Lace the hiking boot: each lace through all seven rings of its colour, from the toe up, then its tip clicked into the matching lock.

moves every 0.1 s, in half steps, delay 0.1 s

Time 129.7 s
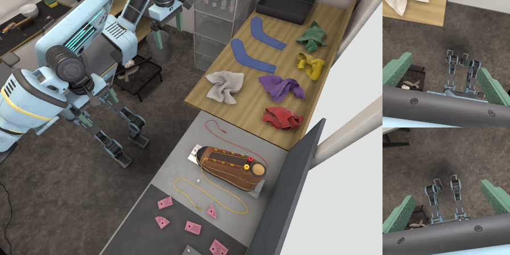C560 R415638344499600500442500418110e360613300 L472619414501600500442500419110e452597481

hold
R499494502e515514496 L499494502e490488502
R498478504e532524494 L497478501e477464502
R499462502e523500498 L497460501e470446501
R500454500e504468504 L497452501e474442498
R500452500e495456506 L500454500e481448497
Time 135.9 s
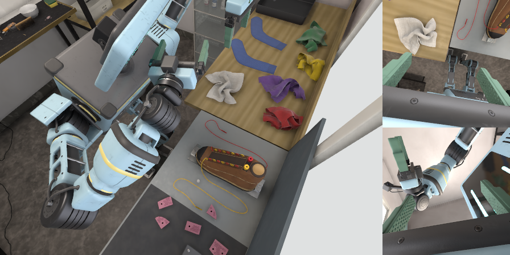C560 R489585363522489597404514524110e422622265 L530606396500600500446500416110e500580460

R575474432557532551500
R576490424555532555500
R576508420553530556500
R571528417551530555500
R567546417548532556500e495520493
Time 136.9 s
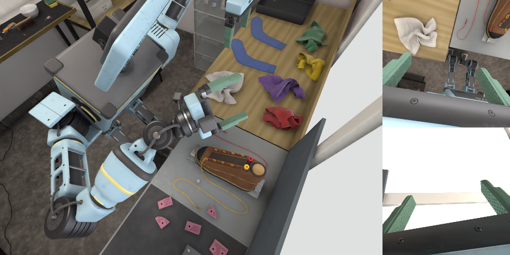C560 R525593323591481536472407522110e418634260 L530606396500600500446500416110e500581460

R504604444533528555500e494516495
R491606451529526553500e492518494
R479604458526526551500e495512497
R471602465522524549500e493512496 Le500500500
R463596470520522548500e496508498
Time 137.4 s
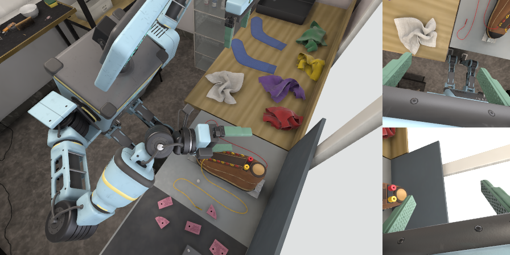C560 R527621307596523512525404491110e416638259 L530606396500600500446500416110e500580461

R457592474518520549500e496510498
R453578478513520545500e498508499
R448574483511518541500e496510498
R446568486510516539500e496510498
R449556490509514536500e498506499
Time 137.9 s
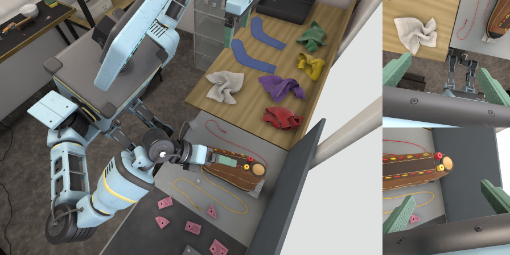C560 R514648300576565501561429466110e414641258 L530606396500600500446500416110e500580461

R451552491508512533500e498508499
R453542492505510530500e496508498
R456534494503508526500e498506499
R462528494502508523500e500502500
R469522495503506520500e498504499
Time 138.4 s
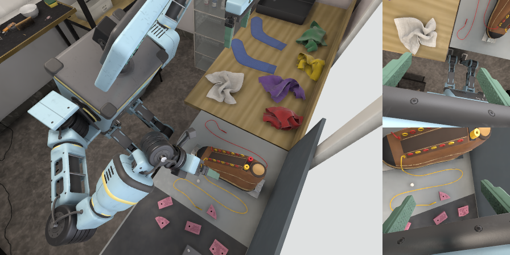C560 R501661298554584499575452455110e413644257 L530606396500600500446500416110e500580460

R472518497504506515500e496506498
R479514498501504512500
R485508499500502509500
R494504499
R498502499
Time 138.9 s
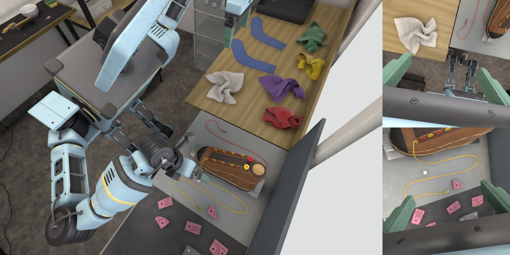C560 R494665297542591499579463450110e412644257 L530606396500600500446500416110e500581460

hold
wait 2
L501500503
L502500505
L501498512498500499500
L502496519497502496500e490498520
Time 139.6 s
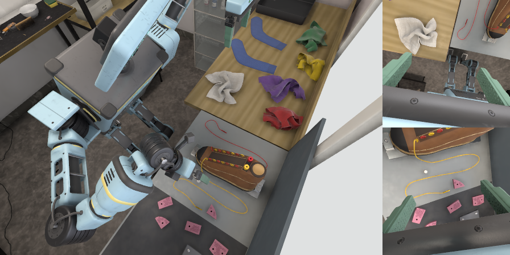C560 R494666297542591499579463450110e412644257 L530606396500600500446500416110e500581461

L503496524497502496500e485496526
L503496529496502496500e486498529
L504498536496504496500e484502537
L506498541496504496500e482504540
L504498545494504495500e480506544
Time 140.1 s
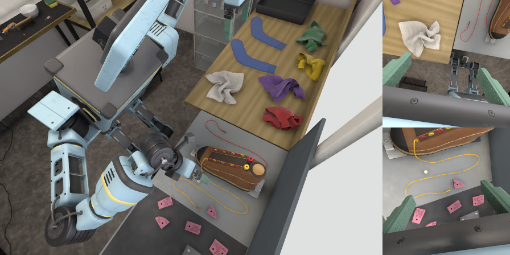C560 R494666297542591499579463450110e412644257 L531605404504600496444499417110e496581468

L502502548492506494500e477510549
L502504550491508495500e476514553
L500506554491508495500e476516555
L500510554491510495500e475522559
L498516553489512495500e474528561
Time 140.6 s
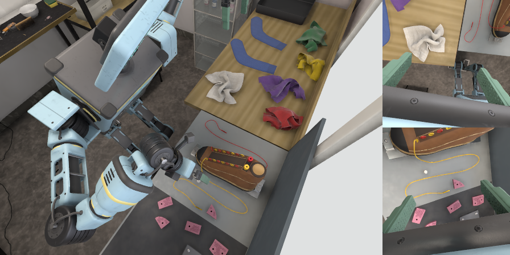C560 R494665297542591499579463450110e412644257 L532606418509599488439495421110e490584482

L496522552488514494500e476534562
L494526548488518494500e476540560
L490530542487520495500e480544557
L489534535487522495500e484550554
L489538526485524495500e487554552
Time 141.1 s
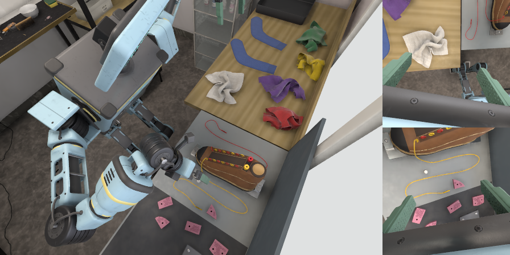C560 R494665297542591499579463450110e412644257 L530613431511596474426490433110e484594499

L486542518483526494500e491560549
L484544510484530492500e495566545
L482548500484532492500e502568537
L484548492484534492500e511572530
L490550484482534491500e522578522
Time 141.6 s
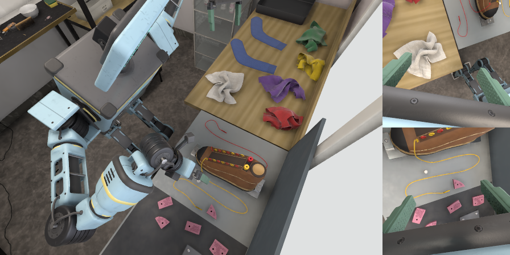C560 R494666297542591499579463450110e412644257 L526625434507590456410487458110e482611512

L498554477482532491500e531580514
L509556469485530490500e547584501
L520556461489528490500e560584488
L529558452493526492500e566576475
L533556447495522493500e568570463
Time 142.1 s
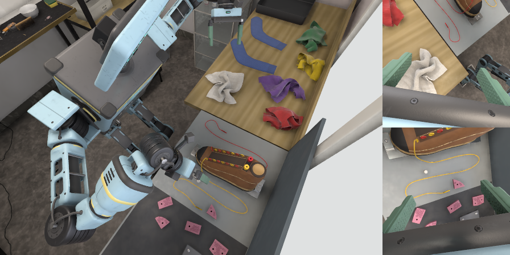C560 R494665297542591499579463450110e412644257 L527639427501583444402491485110e493634514

Re501500498 L535552439497518492500e571562453
L532550433502518492500e572552442
L527546424505520489500e567538438
L520544420506518488500e561528432
L514538420507518486500e557526432
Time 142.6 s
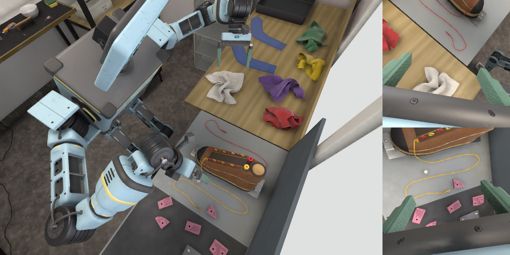C560 R494665297542591499579463450110e412644257 L537654407496583444400500507110e512649500

L509534420508520484500e554518424
L504526421509520482500e547510430
L499522423509518482500e541498429
L495520426510518480500e536494429
L495514430510516480500e531488430
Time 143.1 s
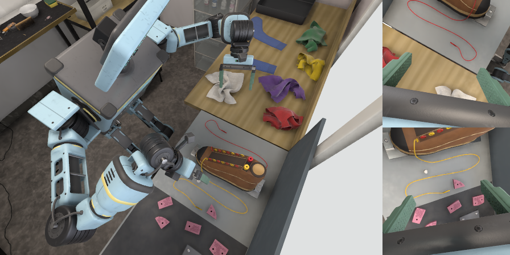C560 R494665297542591499579463450110e412644257 L538662386500588452404514525110e526653480

L492512436510516480500e525486437
L490510441510516480500e521486441
L490508448507514481500e515482447
L490506453506512483500e513484453
L491504460506510483500e510486454
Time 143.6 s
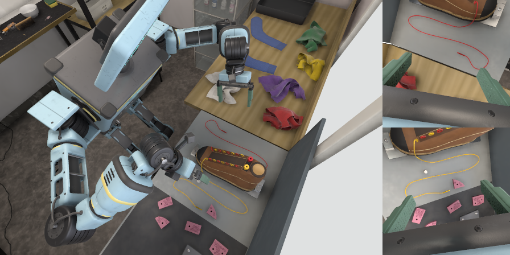C560 R494666297542591499579463450110e412644257 L536665369510591459413528541110e532649462

L491502464507508486500e508488462
L492500471504508488500e505486469
L494502477503506490500e503488477
L495502484504504493500
L498500490503504495500
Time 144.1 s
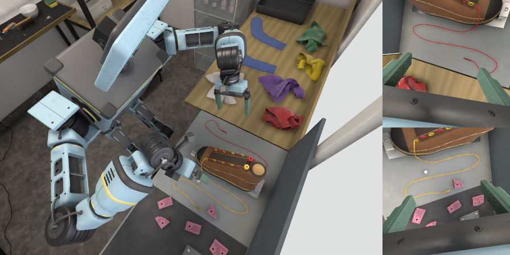C560 R494665297542591499579463450110e412644257 L533665361518591463420535548110e534645452

L498500495
hold
hold
R500502500 L501500503500498500500
R502504501501500498500 L500500504500496500460
R503506504502498496500 L498500508501488503460
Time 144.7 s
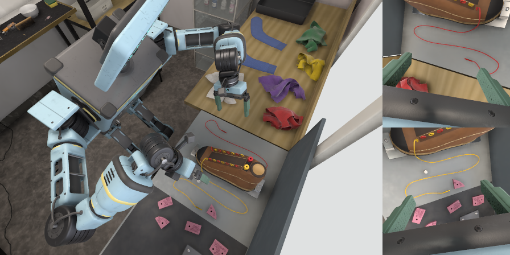C560 R494666297542591499579463450110e412644257 L533665360519591463421536549110e534645450

R505508507504496493500 L496500512502480505460
R506514510505494491500 L494500517503472508463
R508518511505494489500 L492500521504466511500
R509520513509492487500 L493500523504464511500
R511524514510492485500 L493502523504464511500
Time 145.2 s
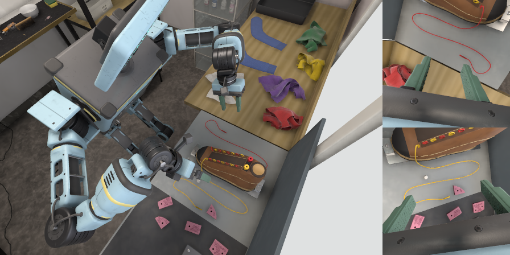C560 R495669299548588503578460452110e410648256 L532666364521593469410531532050e534644450

R513528518509490482500 L494508521504464511500
R514530521510488480500 L494516517504466511500
R514532521513488479500 L494526512505466512500e501502498
R515530519513490479500 L495532509504466511500
R513528518510490480500 L496538504504464509500
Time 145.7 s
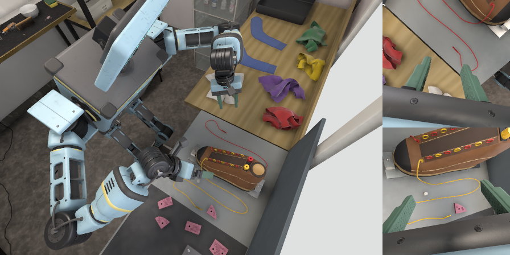C560 R499676304561578516575451455110e404657255 L530669369520596479402520501050e534644450

R512524517508490484500 L496548503504464509500
R509522513509492487500 L496558500504464511500
R508518511508494488500 L496564498504466511500
R506514510505496491500 L496568498504466511500
R505510507504496493500 L498568499504466511500
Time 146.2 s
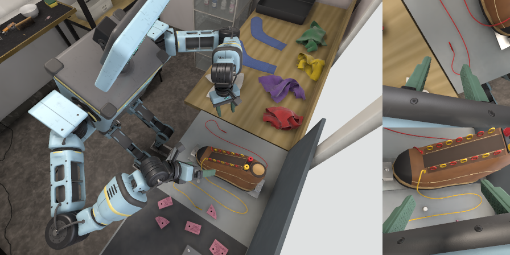C560 R502683308570566527570444456110e399665256 L529683369516598489406512469050e535650448

R504508506 L498566499504464511500
R504504502502498496500 L496558498502464510500e497522496
L496550498502466510500
R500500500500500500500 L498540499504466509500
L496532498504466509500
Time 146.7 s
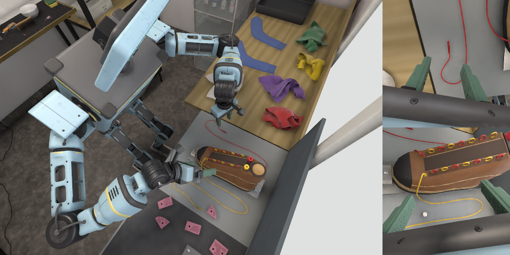C560 R503684309572562530568441457110e397667256 L529699369508600496421504439050e534658446

L496526498503468508500
L498518499501476507500
L500510500502486505500
L500504500501494503500
hold
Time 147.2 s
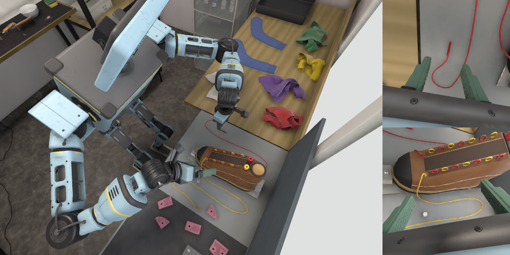C560 R503684309572563530569442457110e398667256 L528706369502600500438501421050e533662445

hold
L499506497500498500500
L499516497500498500466
L499528497500498500500
L499536497500498500500
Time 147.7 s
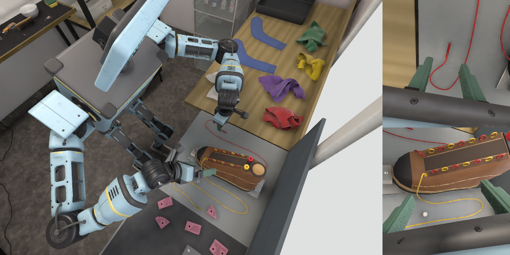C560 R503684309572563530569442457110e398667256 L528708368501600500439501420045e533663444

L499534497
L501528498
L500526500
L500524500
L500518500
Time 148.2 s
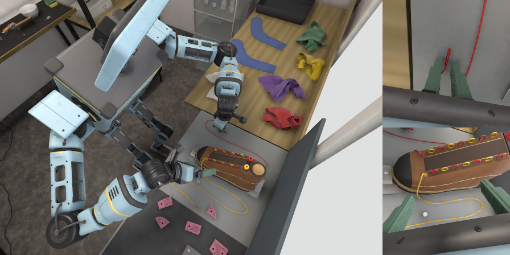C560 R503684309572563530569442457110e398667256 L528717368501600500440501420016e532667444

L500512500
hold
L502506501500498500484
hold
L502506501
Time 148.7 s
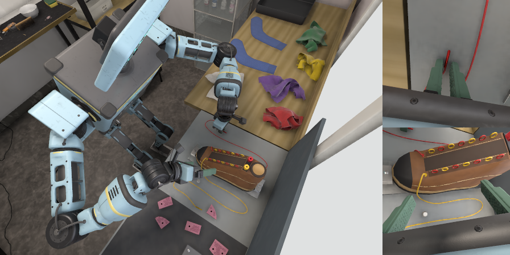C560 R503684309572563530569442457110e398667256 L528718368501600499440500420013e532668445

hold
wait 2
R500500500500500500460 L502496501
R500500500500500500460 L502484501
R500500500500500500460 L502460501501504498500e507474499
L499440502502508496500
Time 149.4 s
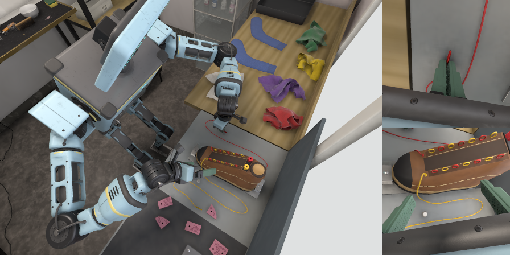C560 R503684309572563530569442457110e398667256 L528716368501600500440501420003e532667444

L500430500501514494500
R500500500500500500460 L500430500503522490500
R500500500500500500460 L502430501505528487500
R500500500500500500460 L501430498503532486500e506446492
R500500500500500500460 L498442495503532486500e505438494
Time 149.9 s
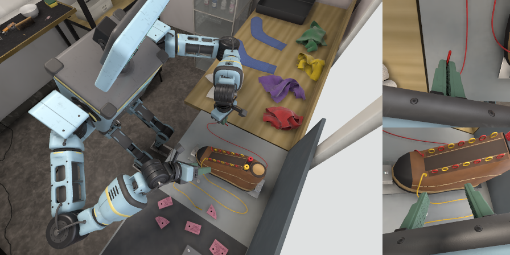C560 R503684309572563530569442457053e398667256 L528697368511599501427508433003e534658442

R500500500500500500472 L496456491504532484500e503452486
L490476484505532485500e502476483
R500500500 L488490478505532487500
L485498472503532486500
L481500466503532486500
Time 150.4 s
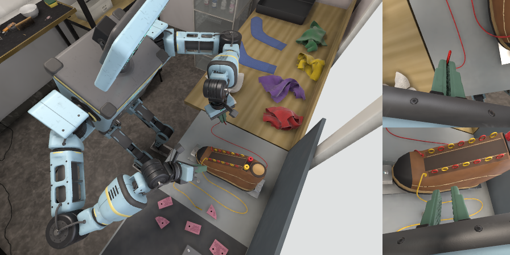C560 R503684309572563530569442457018e398667256 L526689364524597499412522458003e535647438

L478500460504532484500
L475500456504534484500
L472500450501534485500
L469500446501532485500
R504506506503498499500 L469500446503532486500
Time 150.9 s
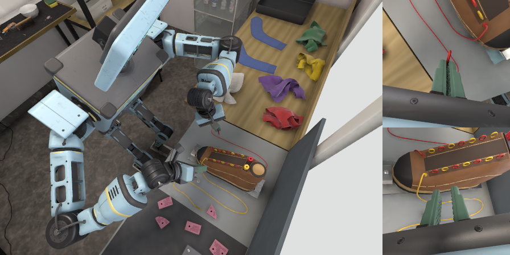C560 R503684309572563530569442457018e398667256 L519689352537592491407536488003e533646426

R507512513504496497500 L471500447503532486500e487484451
R510520521507494495500 L474500453504532484500
R513524527510492494500 L476500459504532484500
R517528529512492495500 L479502462503532486500
R517526529510492494500 L483506467503532486500
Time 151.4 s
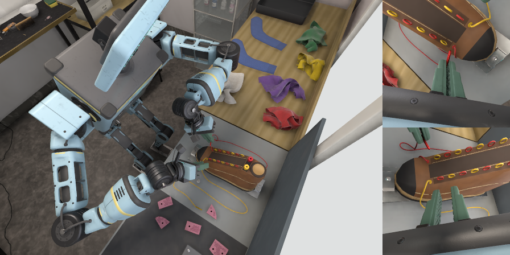C560 R505688313573558536569442457018e399671257 L512689340546587483413548514003e529643413

R514522525507494495500 L487512473503532486500
R513516518504496497500 L490514479503532486500
R510508512 L498514481502526487500
R506504505 L506512483502518492500
L513510487502510496500
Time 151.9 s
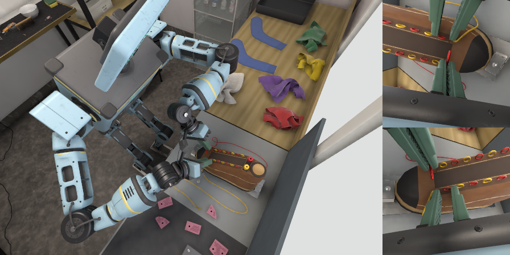C560 R509693319573554543569442457018e402676260 L509692332551581471429559540003e528643409

L518510487
R500500500 L520508488
L520508488
L515506492
L509502496498500499500
